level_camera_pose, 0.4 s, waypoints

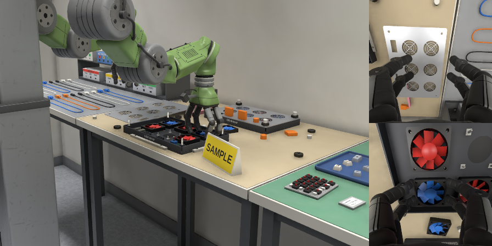R 62 359 1217, 0 100 0, -66 0 75, 53, tips 18 -34 146, 18 35 146, -18 34 146, -18 -35 146. L -224 254 1547, 0 100 0, -67 0 74, 68, tips 19 42 147, 18 -42 147, -18 -42 146, -18 42 146. Base. Camera 382, 0 26 97, 100 -1 0
R515590554500600500434500575053t500500500i500500500m500500500r500500500 L444563637500600500433500574068t500500500i500500500m500500500r500500500 B500500500

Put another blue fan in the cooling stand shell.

R515590554500600500434500575059t500497500i500503500m500503500r500497500 L444563637500600500433500574069m500499500
